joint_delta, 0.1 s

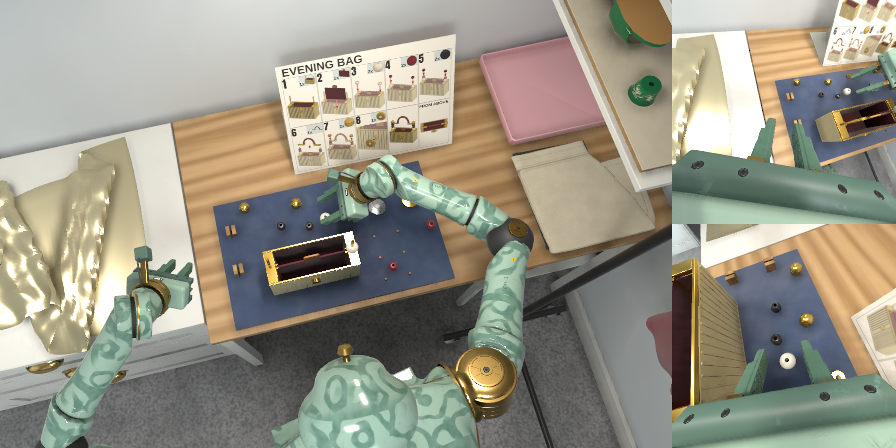R joints 80 45 -74 90 -99 67 -58, 587 -143 80, 17 63 -76, 96 -27 0, 47. L joints 86 57 -54 121 -130 94 -3, 535 196 247, 51 -36 -78, -57 -82 1, 24. Torso joints 249. Base. Camera 148 23 1386, 29 -13 -95, -40 -92 0

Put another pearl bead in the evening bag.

R494498499495502496492500 L499500500500500499500500 B500500500
